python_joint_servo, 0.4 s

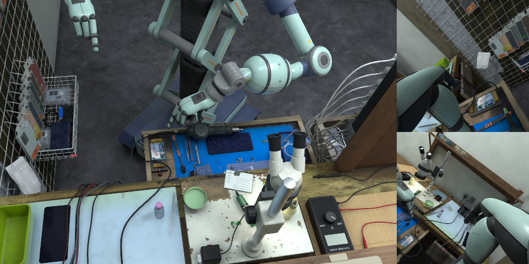R joints 88 43 -79 116 72 -48 25, 524 -10 374, 17 25 -95, 54 79 31, 57, tips 15 -3 124, 15 96 125, 6 43 74, -10 40 66. L joints -5 49 -4 128 48 -58 -3, 456 270 152, 21 -3 -98, -81 55 -19, 64, tips 15 7 125, 15 -101 125, 6 -44 74, -10 -40 66. Torso joints 392. Camera 1011 662 1103, -48 -29 -83, -59 80 6
right.servo_j([1.538, 0.743, -1.379, 2.029, 1.260, -0.829, 0.430])
right.gripper.move(0.057)
right.move_thumb(0.015, -0.003, 0.124)
right.move_index(0.015, 0.096, 0.125)
right.move_middle(0.006, 0.043, 0.074)
right.move_ring(-0.010, 0.040, 0.066)
left.servo_j([-0.087, 0.859, -0.075, 2.233, 0.840, -1.008, -0.061])
left.gripper.move(0.064)
left.move_thumb(0.015, 0.007, 0.125)
left.move_index(0.015, -0.101, 0.125)
left.move_middle(0.006, -0.044, 0.074)
left.move_ring(-0.010, -0.040, 0.066)
torso.move(0.392)

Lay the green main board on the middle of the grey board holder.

left.servo_j([-0.091, 0.859, -0.074, 2.231, 0.841, -1.004, -0.064])
left.move_thumb(0.015, 0.007, 0.124)
